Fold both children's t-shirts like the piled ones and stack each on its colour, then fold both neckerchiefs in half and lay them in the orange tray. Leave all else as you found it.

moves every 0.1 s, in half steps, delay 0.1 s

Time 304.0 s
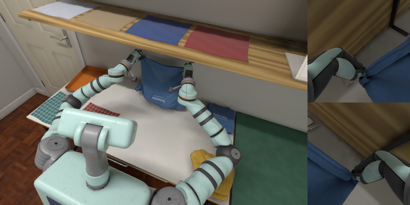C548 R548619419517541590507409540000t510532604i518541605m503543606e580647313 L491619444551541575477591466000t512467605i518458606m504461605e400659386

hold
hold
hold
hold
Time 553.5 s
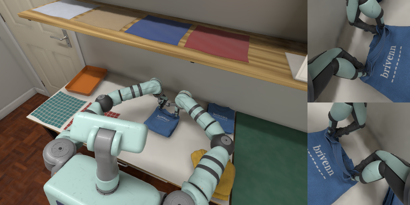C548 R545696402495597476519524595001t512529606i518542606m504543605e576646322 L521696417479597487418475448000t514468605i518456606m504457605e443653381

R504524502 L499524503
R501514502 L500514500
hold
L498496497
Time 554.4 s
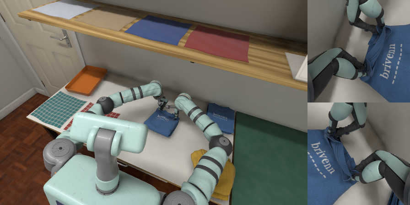C548 R546700402495597477519524595001t512529606i518542606m504543605e576648323 L521700418479597487418475448000t514468605i518456606m504457605e444655381

R497512495 L496512493
R498512497 L495512496
R498510497 L495510496
R497510495 L497510495
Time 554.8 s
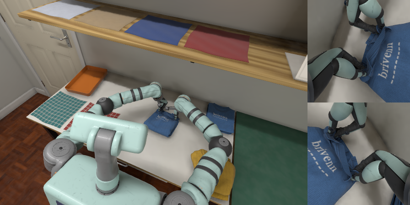C548 R545703402495597476519524595001t512529606i518542606m504543605e576650322 L521703417479597487418475448000t514468605i518456606m504457605e443657381

hold
L498500497
hold
hold
R499498498506500498500 L499496498505500492500
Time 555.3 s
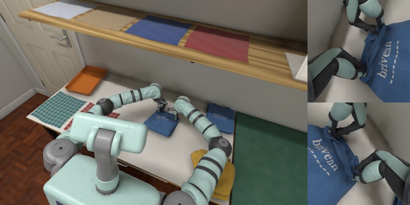C548 R545705402495597477519524595001t512529606i518542606m504543605e576650322 L521704417479597487418475448000t514468605i518456606m504457605e443658381

R499496498515498497500t505538480i497478488m501490494 L499496498507498486500t504464479i496524486m500509494
R498494497518498495500t502517493i499498498m500503498 L498494497509498485500t501486492i499504497m500497498
R498494497518498495500t501495499i500514500m501513500 L498494497510498486500t499508499i499488500m501486500
R499496498518498498500t501488499i500518500m501515500 L499496498510498486500t499515499i499482500m501484501
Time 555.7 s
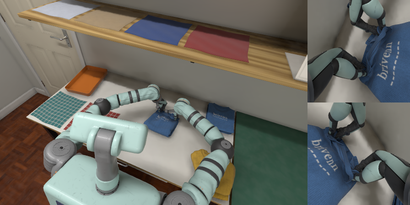C548 R545704402497599485519515597002t512529605i518544606m502544605e578651320 L521704417487599492417485446000t514468605i519455606m502457604e438659382

R499496498518500498500t501485500i500517499m501515501 L502494499511498483500t499518500i499483499m501484501
R499496498517498496500t500487499i500509499m501508500 L499494498511500483500t499515500i500492499m500493501
R499494498518498495500t500496500i500502500m500503500 L499494498509500485500t500511500i500499500
R498494497519500497500t500501500 L499496498509498485500
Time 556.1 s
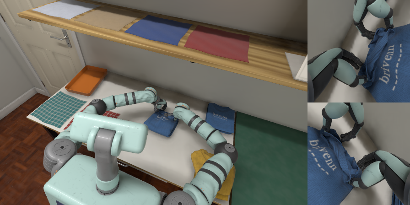C548 R545704402500600499518501598032t513517604i518562605m503561605e582653317 L522704417499600500417499445031t512482604i517438605m503439605e432662383

R498496497518498498500t500504500i500501500 L501496497509498485500t500503500i500501500
R499496498517498496500t500511499i500496499m500498500 L501496497509498485500
R498496501517498496500t500501500i500499500m500499500 L502496499510498486500t500499501
R502498506 L502498503506500491500t500497501
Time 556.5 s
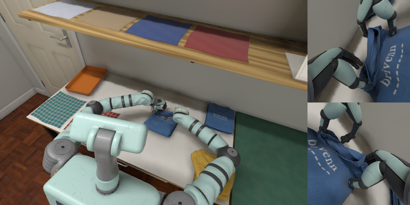C548 R545704403502599513517487598029t513520604i518561605m503561605e584655313 L523703417511599507418513444036t512488604i518440605m503439606e427666383

R507500510503500501500 L504500509t501496500
R508500512 L506500513t501496500
R508500512e492496510 L509500513t500497500
R506498513 L509500513t500497500
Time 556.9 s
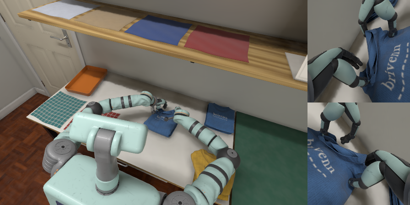C548 R546704405502599517516483597029t513519604i518561605m503560605e584657313 L524703420514599509419517444033t513485604i518439605m503439606e427667382

R508498512t500499500 L508498512
R508500512 L508498512
R509500513 L508500512
R507500514 L506500513
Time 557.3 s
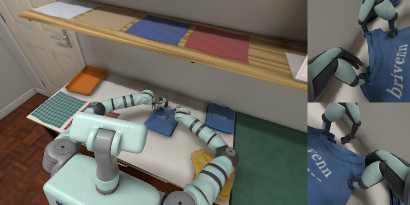C548 R549705409502599517516483597030t513518604i518561605m503560605e583656315 L527704423514599509419517444030t513482604i518439605m503439606e432667382

R505498511 L505498511
R503498505 L503498505
hold
hold
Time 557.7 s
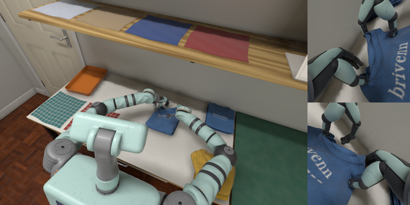C548 R550705411502599517516483597031t513518604i518561605m503560605e582656316 L528705426514599509419517444030t513482604i518439605m503439606e433666381

R501484497t500497500i500503500m500504500 L498484501t500503500i500497500m500497500
R502470499t500492500i500507500m500507500 L495472503t499508500i500493500m500493500
R502466499 L495466503t500507500
R501466497t500496500 L497466502
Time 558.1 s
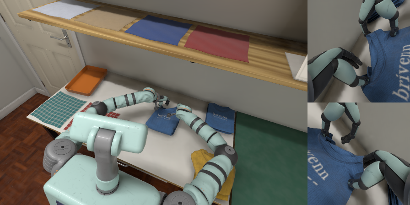C548 R550701411502599517516483597040t513513604i518565605m503565605e582654316 L527701427514599509419517444039t512486604i518435605m503434606e433664382

R502466499 L497466502
R502468496500498500500 L495468503501502502500
R503478486499486496500 L485478495504514502500
R501488476499474491500 L475488488507526503500e476494506
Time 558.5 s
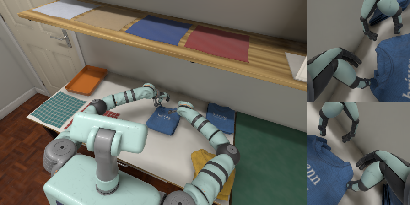C548 R551696411502599517515483597044t513511604i518568605m503567605e583651315 L527695427514599510418517445044t513489604i518433605m503432606e433661383

R500492471499468491500 L471492485508530505500
R500492471499466491500 L469492485506532506500
R502492470499466491500 L470492484506532506500
R502492470497466492500 L473492484506530506500
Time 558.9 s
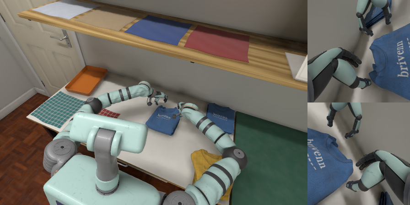C548 R551694406505598517492483598044t513511604i518568605m503567605e587650310 L521694425513598512408516465044t513489604i518433605m503432606e426661384

R501492473497466492500 L471492485506530506500
R500492471499466491500 L471492485506532506500
R500492471499468491500 L470492486506532506500
R500492471496468491500 L471494485506532506500
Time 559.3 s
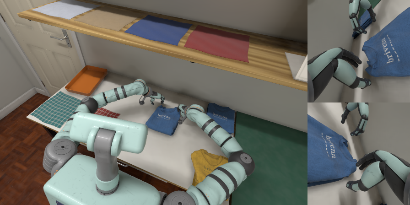C548 R552693400507598518465486593044t513511604i518568605m503567605e591648305 L515692422512598514402514489044t513489604i518433605m503432606e421661384

R500492471496466491500 L471492485508532505500
R502492470499466491500 L471492485508532505500
R502492470499466491500e505496490 L471492485507530507500
R503492472497466492500 L471492485507530507500
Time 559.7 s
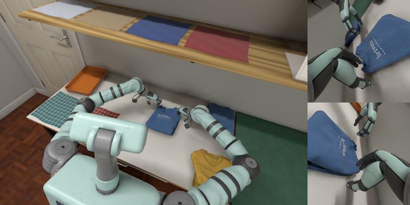C548 R553692393510598519442490581044t513511604i518568605m503567605e594647300 L509691419512598517402510515044t513489604i518433605m503432606e417661384

R500492471497466492500 L471494485506532506500
R500492471498466489500 L471494485506532506500
R501492473498466489500 L470492486506530506500
R501492473497470492500 L472492487506528506500
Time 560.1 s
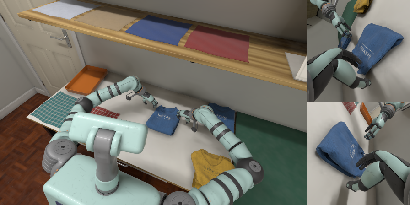C548 R553691387511597520422496563044t513511604i518568605m503567605e595646298 L503690417512597520408504539044t513489604i518433605m503432606e414661384

R501496483499482496500 L483494489503518505500
R498496494499494498500 L494496494501506502500
hold
hold
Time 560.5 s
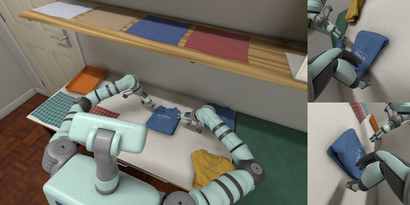C548 R554690384512597521414500550044t513511604i518568605m503567605e595646297 L499690415512597521414500551044t513489604i518433605m503432606e413660384

hold
hold
R494508506505496508500 L512508490496496493500
R489520517508490516500 L528520481492492484500
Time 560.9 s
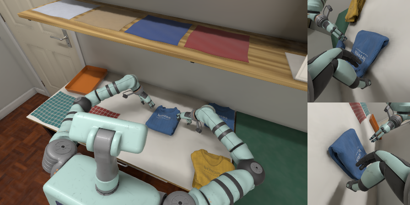C548 R553690384511597521413499550044t513511604i518568605m503567605e595646297 L499690415513597520414501550044t513489604i518433605m503432606e413660384

R487526520509488518500 L533524478492490481500
R486526519510488520500 L530524480492490481500
R485524517510488520500 L532524479491492482500
R487522516509490518500 L530522480491492482500
